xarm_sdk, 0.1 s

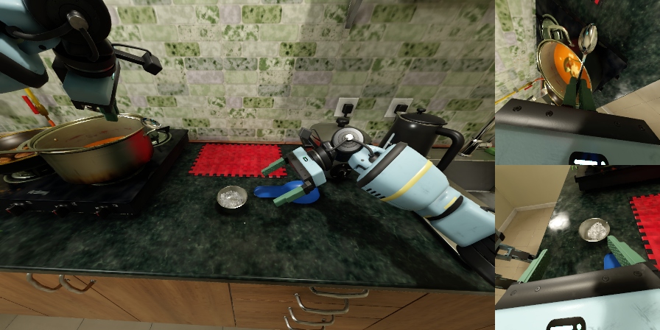R 551 -49 112, -20 85 -49, 97 22 0, 108. L 562 312 298, 43 44 -79, -82 -17 -54, 7. Camera 219 4 415, 81 3 -58, 4 -100 0
right.set_servo_cartesian([550.9, -48.7, 111.9, -179.4, -60.5, 102.4])
right.set_gripper_position(832)
left.set_servo_cartesian([561.6, 311.7, 298.1, -145.6, 16.5, -67.2])
left.set_gripper_position(52)

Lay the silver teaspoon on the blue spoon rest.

right.set_servo_cartesian([533.3, -96.5, 122.1, -179.1, -59.5, 99.1])
left.set_servo_cartesian([553.6, 262.2, 277.9, -153.1, 15.2, -72.8])
left.set_gripper_position(32)
